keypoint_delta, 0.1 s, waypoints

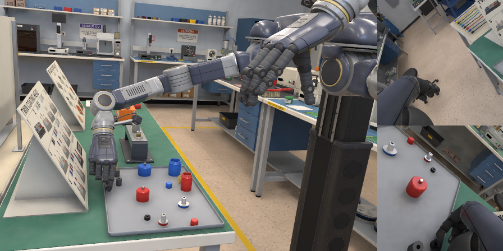R -194 433 905, 0 100 0, 28 0 -96, 13, tips 15 27 124, 15 66 125, 6 43 74, -10 40 66, -21 39 59. L 155 88 551, 0 100 0, 96 0 27, 96, tips 15 12 123, 21 -106 124, 4 -106 125, -13 -107 122, -28 -104 102. Base. Camera 1314, 2 26 97, 100 -8 0

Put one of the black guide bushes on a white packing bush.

R500504499499499506501500497t500500500i500500500m500500500r500500500l499500500 L501500500498501499498500500 B501499500
